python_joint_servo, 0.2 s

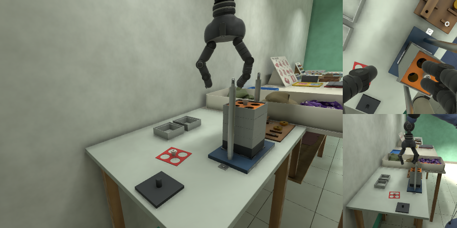R joints 122 42 -120 115 -74 19 -19, 687 -251 220, -3 0 -100, -100 3 3, 71, tips 0 -48 177, 15 44 178, -15 46 178. Torso joints 658. Camera 657 305 286, 34 -90 -29, -94 -33 -6
arm.servo_j([2.133, 0.740, -2.098, 2.005, -1.296, 0.339, -0.339])
arm.gripper.move(0.071)
arm.move_thumb(0.000, -0.048, 0.177)
arm.move_index(0.015, 0.044, 0.178)
arm.move_middle(-0.015, 0.046, 0.178)
torso.move(0.658)

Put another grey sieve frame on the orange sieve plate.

arm.servo_j([2.107, 0.734, -2.130, 1.916, -1.300, 0.314, -0.342])
arm.gripper.move(0.109)
arm.move_thumb(0.000, -0.067, 0.177)
arm.move_index(0.015, 0.065, 0.178)
arm.move_middle(-0.015, 0.066, 0.178)
